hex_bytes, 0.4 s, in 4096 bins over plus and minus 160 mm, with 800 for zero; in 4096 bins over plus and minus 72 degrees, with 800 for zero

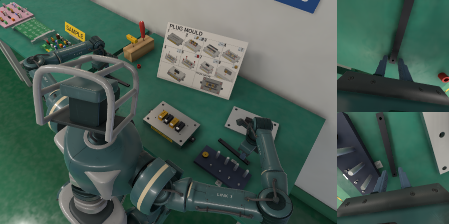R 347 897 475, 0 100 -1, 72 0 69, 30. L -335 930 989, 2 100 2, -51 3 -86, 30. Base. Camera 944, 2 79 61, 100 -2 0

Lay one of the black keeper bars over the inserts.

800800800800800800BA67FF800800803806800FFF800800800
